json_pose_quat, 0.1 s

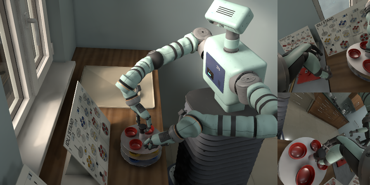R 504 146 173, 0 0 -100, -50 86 0, 31, tips 13 17 105, 18 61 106, 3 61 105. L 515 329 232, 1 -35 -94, -100 1 -2, 26, tips 13 -13 91, 13 -66 92, 6 -37 63. Base. Camera 842 1094 1070, -25 -77 -58, -96 28 5
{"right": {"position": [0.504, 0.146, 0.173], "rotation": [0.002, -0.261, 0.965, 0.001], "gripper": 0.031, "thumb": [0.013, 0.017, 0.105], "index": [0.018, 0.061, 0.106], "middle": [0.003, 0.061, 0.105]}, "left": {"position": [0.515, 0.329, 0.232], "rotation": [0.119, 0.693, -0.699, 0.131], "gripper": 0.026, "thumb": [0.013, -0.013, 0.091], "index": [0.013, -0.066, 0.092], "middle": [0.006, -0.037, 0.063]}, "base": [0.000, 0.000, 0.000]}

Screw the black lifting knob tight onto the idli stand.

{"right": {"rotation": [0.002, -0.118, 0.993, 0.000], "gripper": 0.014, "thumb": [0.015, 0.037, 0.100], "index": [0.018, 0.046, 0.102], "middle": [0.004, 0.054, 0.103]}}
